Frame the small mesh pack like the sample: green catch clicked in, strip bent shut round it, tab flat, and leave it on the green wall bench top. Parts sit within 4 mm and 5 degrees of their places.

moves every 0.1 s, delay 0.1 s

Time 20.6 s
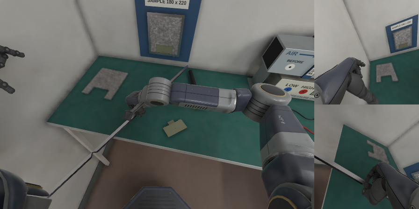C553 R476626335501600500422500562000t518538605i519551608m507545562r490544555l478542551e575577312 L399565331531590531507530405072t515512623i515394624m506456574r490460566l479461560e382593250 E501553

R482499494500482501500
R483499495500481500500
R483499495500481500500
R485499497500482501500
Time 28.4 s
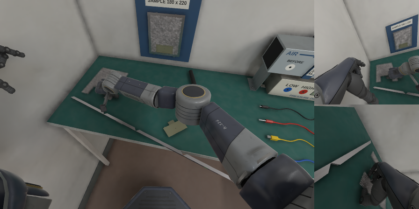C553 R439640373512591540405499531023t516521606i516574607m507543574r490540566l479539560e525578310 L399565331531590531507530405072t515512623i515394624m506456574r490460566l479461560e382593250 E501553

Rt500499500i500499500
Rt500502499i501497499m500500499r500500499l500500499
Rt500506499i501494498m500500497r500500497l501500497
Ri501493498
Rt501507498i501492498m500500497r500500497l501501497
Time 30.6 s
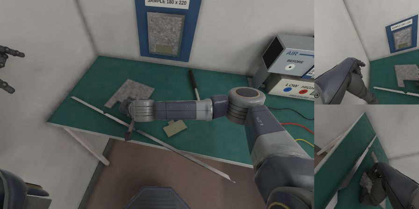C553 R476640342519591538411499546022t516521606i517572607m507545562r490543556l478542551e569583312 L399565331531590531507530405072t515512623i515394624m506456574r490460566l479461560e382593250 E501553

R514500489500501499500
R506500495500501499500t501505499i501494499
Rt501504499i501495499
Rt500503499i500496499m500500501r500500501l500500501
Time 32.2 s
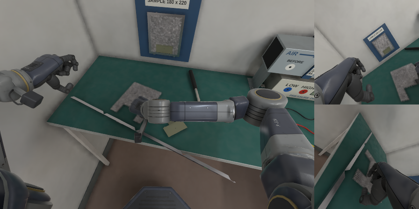C553 R488631339515594531416495554021t517521607i517571607m507543574r490540565l479539559e585581307 L437581341519584550470554421025t516481606i517426607m506456574r490460566l479461560e401615254 E501553

R541485504499509515500t500502500 L546518509510510509500t500493499i501508498m500500498r500500498l500500498
R540489504500509515500t500500499e546511460 L546518509509510509500t500498500i500502500m500500499r500500499l500500499
R539490503501508515500t501503499i501496499m500500499r500500499l500501499e542508456 L546518510507510509500t501493498i501506498m500500498r500500498l500500498
R539490503501508515500t500501500i500499500m499500500r500501500l501500500e537510451 L546519510506510509500t500502500i499496501m500500501r500500501l500500501
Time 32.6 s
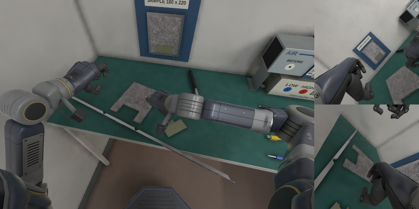C553 R505625341497596529427478565018t516523606i517569608m507543574r490540566l479539559e605586289 L458589345516579559450558435019t516477606i517431607m506456573r490460565l479461558e410622256 E501553

R539490503500509514500t500501500i500501500r500501500l500500501e531508451 L546519510506511509500t500502501
R539489503498510514500r500500501l500500501 L546519510505511509500
R539489504497510514500 L546519510504510510500
R538488504496509513500 L546519510503510510500
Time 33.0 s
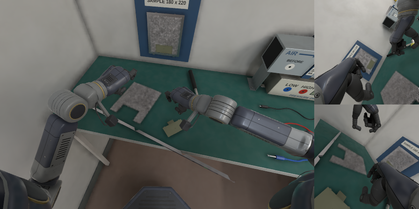C553 R522620343480593530444464574017t517525606i517569608m506543574r490540566l478539560e617588268 L478598351514577563433554449021t517478606i517428607m506456574r490460566l479461559e414622264 E501553

R538487504495509513500 L547518511502510510500
R538486504494510513500e516476472 L547518511501510510500e505486539
R538486504493510512500 L546518511500510510500e508483541
R537486504492510512500 L546518511499509510500e513480543
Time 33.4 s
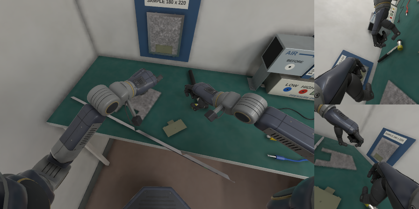C553 R538614344466590527463461584017t517525606i517569608m506543574r490540567l478539560e624578254 L499607356511577562418542463022t517478607i517428607m506456574r490460566l479461559e417616281 E501553

R537486504492510512500 L547518511498509510500e519478543
R537486504493510512500 L547518512497510511500
R535486503493510512500 L547518512497510511500
R530488502494508511500 L547518511498509511500
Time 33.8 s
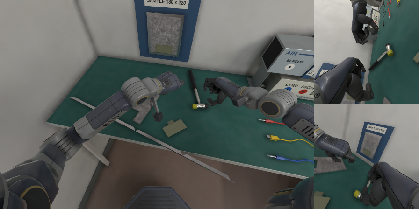C553 R555608346453585523484466593017t517525606i517569608m506543574r490540567l478539560e627569244 L521615361507581558407526474022t517478607i517428607m506456574r490460566l479461559e428606299 E501553

R521491501496506508500 L547518511498509511500
R512494500497503505500 L546518511497509510500
R504497500 L543517511497509509500
L536513509498508508500
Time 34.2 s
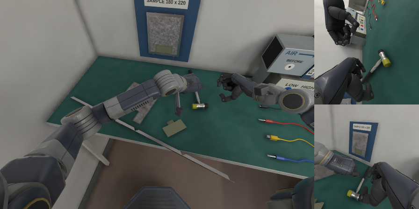C553 R563605347446581522494471595017t517525606i517569608m506543574r490540567l478539560e626572240 L542624366500584555401508488022t517478607i517428607m506456574r490460566l479461559e447595310 E501553

L527509507498506506500
L516505504499503503500
L505501501500501501500
hold
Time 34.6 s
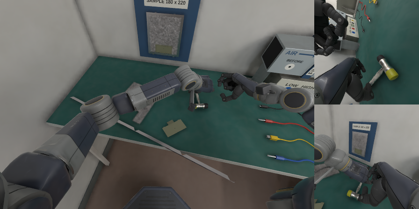C553 R563605347446581522494471595017t517525606i517569608m506543574r490540567l478539560e626572240 L552628368497585553400500495022t517478607i517428607m506456574r490460566l479461559e456590312 E501553

hold
hold
hold
hold
R498499499e501495502 L498499498
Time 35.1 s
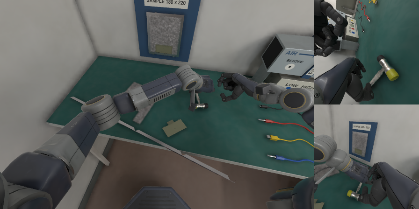C553 R563605347446581522494471595017t517525606i517569608m506543574r490540567l478539560e626572240 L552628368497585553400500495022t517478607i517428607m506456574r490460566l479461559e456591312 E501553

Re501495503
Le500497502
R498499499
hold
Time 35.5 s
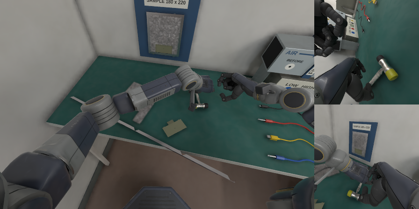C553 R562604347446581522494471595017t517525606i517569608m506543574r490540567l478539560e626570241 L552628368497585553400500495022t517478607i517428607m506456574r490460566l479461559e456590312 E501553

L499501499
L498508501
L496516502
L497518502499501500500
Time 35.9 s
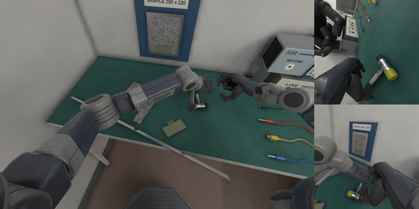C553 R562605347446581522494471595017t517525606i517569608m506543574r490540567l478539560e626570241 L552631369497585553400500495022t517478607i517428607m506456574r490460566l479461559e456591312 E501553

L498516501
L499514499500500499500
L499513498
L499507499
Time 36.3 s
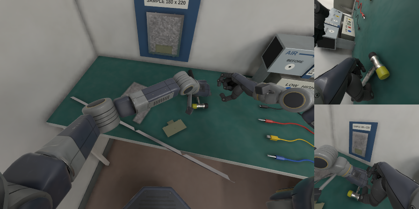C553 R562605347446581522494471595017t517525606i517569608m506543574r490540567l478539560e626570241 L551638369498585552400500496022t517478607i517428607m506456574r490460566l479461559e456594310 E501553

hold
L499499499
Lt501496500i501504500
Lt501488500i501512501
hold
